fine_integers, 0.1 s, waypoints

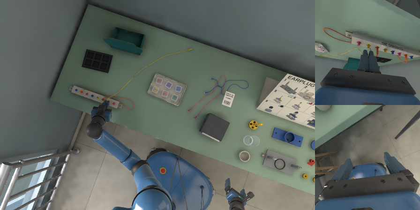R 298 -183 766, 48 7 -87, -2 -99 -10, 94. L 267 657 865, 59 28 -76, -43 90 1, 6. Base. Camera 302 350 2245, 8 6 -99, 57 -82 0
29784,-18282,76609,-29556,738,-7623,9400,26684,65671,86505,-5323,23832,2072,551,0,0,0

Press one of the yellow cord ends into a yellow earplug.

29833,-18261,76694,-29518,693,-7593,9400,26735,65700,86136,-5348,23820,2005,0,63,-49,-2
